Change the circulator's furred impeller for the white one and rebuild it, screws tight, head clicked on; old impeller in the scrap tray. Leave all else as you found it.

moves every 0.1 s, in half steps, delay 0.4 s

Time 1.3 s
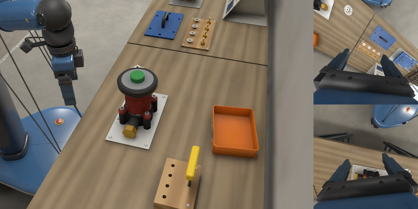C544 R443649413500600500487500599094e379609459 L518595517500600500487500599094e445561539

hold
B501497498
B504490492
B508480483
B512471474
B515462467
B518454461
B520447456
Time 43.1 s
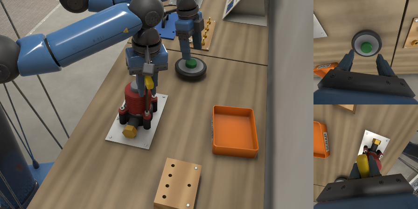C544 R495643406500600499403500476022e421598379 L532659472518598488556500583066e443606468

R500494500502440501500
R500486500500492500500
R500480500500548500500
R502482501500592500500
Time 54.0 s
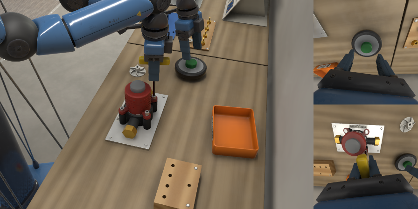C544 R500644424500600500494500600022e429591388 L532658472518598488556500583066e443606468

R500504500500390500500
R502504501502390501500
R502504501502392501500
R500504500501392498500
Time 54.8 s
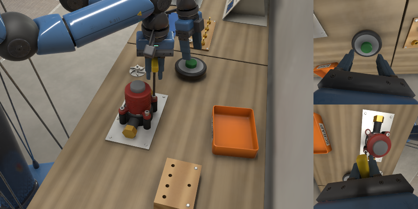C544 R500644424499600499401499487022e429590389 L532658472518598488556500583066e443606468

R500502500502392501500
R500502500500390500500
R500500500500398500500
R500494500500440500500
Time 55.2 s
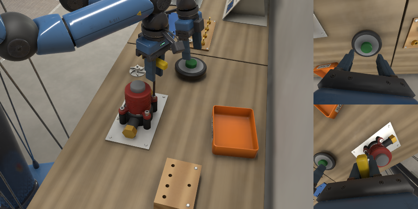C544 R500644424500600499442499418022e429590389 L532658472518598488556500583066e443606468

R500488500501492498500
R500488500501548498500
R500494500500588500500
R498498499500604500500
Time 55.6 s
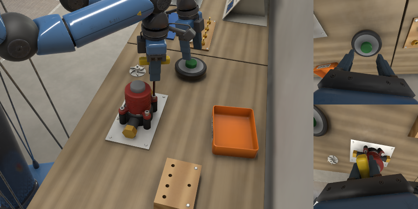C544 R500644424500600499518499402022e429591388 L532659472518598488556500583066e443606468

R500498500500606500500
R500500500500606500500
R500500500500606500500
R498498499500606500500
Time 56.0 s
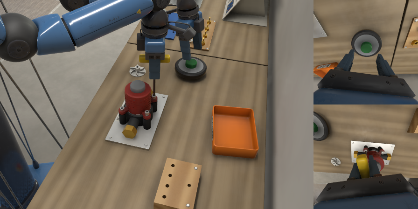C544 R500642424500600500491500400022e429591388 L532659472518598488556500583066e443606468

R498498499500608500500
R499500502500608500500
R499500502500606500500
R500498500500606500500
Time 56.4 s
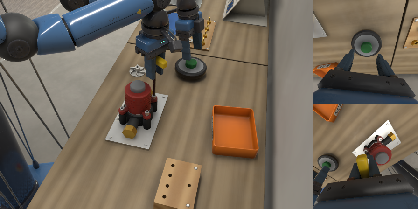C544 R500642424500600500422500438022e429591388 L532659472518598488556500583066e443606468

R500498500500606500500
R500498500500608500500
R500500500500608500500
R500500500500606500500
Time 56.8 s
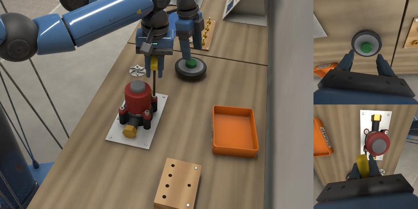C544 R500642424500600500401500515022e428591388 L532659472518598488556500583066e443606468

R499498502500606500500
R499498502500606500500
R500498500500606500500
R498500499500606500500
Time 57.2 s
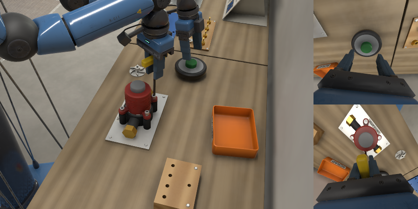C544 R500642424500600500435500576022e429591388 L532659472518598488556500583066e443606468

R498500499500606500500
R500498500500608500500
R500498500498608499500
R500500500498606499500
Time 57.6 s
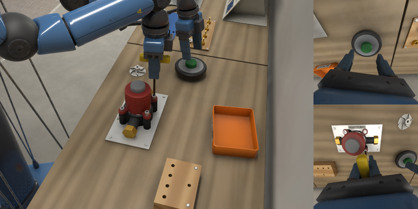C544 R500642424500600500520500598022e429590388 L532659472518598488556500583066e443606468

R500500500500606500500
R500498500501606498500
R500498500500600500500
R498500499500562500500
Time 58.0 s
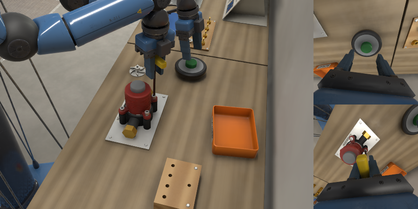C544 R500642424500600500585500552022e429590388 L532659472518598488556500583066e443606468

R500502500
R500510500
R500514500500500500500
R500510500
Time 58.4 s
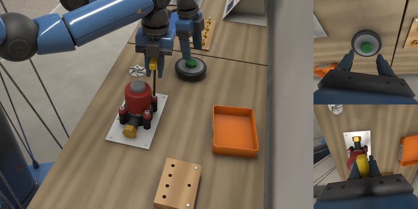C544 R500642424500600500599500485022e429590388 L532659472518598488556500583066e443606468

hold
hold
R500504500500454500500
R500504500500410500500
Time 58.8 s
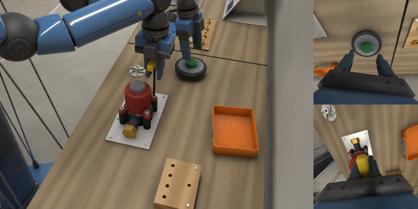C544 R500644424500600500595500468022e429590388 L532659472518598488556500583066e443606468

R500504500500394500500
R500504500500392500500
R500504500500390500500
R500504500500390500500
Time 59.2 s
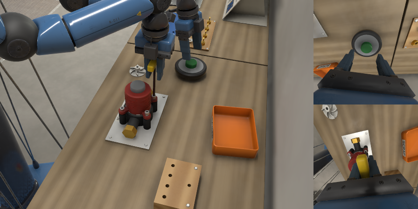C544 R500644424500600500598500480022e429590388 L532659472518598488556500583066e443606468

R500504500500390500500
R501504498500390500500
R501504498500390500500
R501504498500392500500
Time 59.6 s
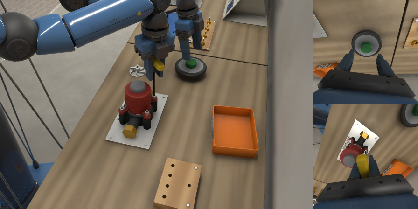C544 R500644424500600500582500557022e429590389 L532658472518598488556500583066e443606468

R500504500500392500500
R500504500500390500500
R500504500500390500500
R500504500501390498500
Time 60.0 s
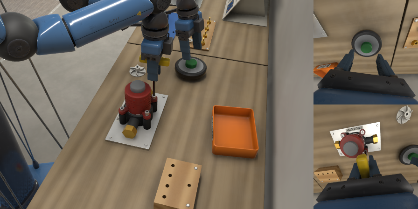C544 R500644424500600500514500599022e429591388 L532658472518598488556500583066e443606468

R500504500501392498500
R502504501500392500500
R502504501500390500500
R502504501500390500500
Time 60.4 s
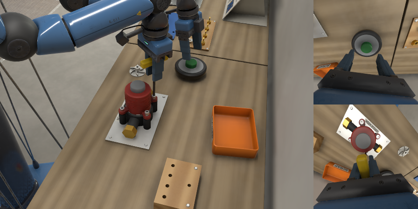C544 R500644424500600499437500578022e429591388 L532659472518598488556500583066e443606468

R502504501502390501500
R500504500502390501500
R500504500501392498500
R500504500501392498500
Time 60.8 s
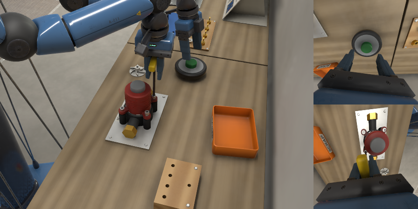C544 R500644424500600499400500507022e429591388 L532658472518598488556500583066e443606468

R500504500500390500500
R502502501500390500500
R502502501502392501500
R500500500502398501500
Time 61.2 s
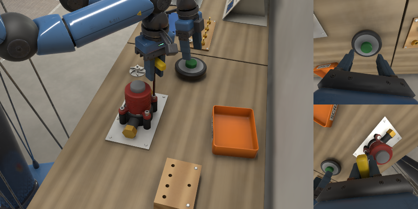C544 R500644424500600499426499432022e429591388 L532659472518598488556500583066e443606468

R500494500500440500500
R500486500500492500500
R500486500500546500500
R500494500501586498500
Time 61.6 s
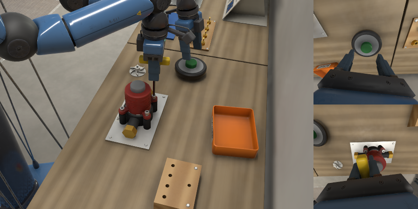C544 R500644424500600499499499400022e429590388 L532659472518598488556500583066e443606468

R498500499498604499500
R498500499500606500500
R500498500500606500500
R500500500500606500500
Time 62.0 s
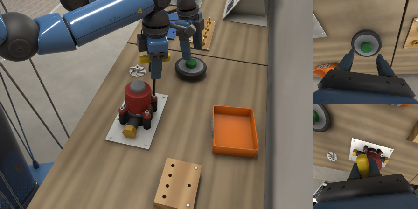C544 R500642424500600500510500400022e429590388 L532659472518598488556500583066e443606468

R499500502500608500500
R497498501500608500500
R498498499500606500500
R500500500500606500500
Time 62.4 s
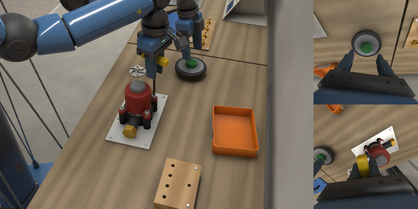C544 R500642424500600500436500423022e429591388 L532659472518598488556500583066e443606468

R500500500500606500500
R500498500500606500500
R500498500500608500500
R500500500500608500500
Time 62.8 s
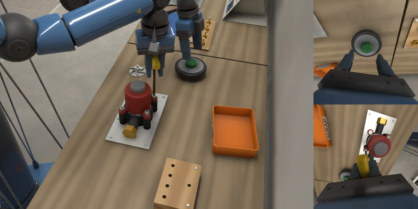C544 R500642424500600500400500494022e428591388 L532659472518598488556500583066e443606468

R497500501500606500500
R497498501500606500500
R500498500500606500500
R500500500500606500500
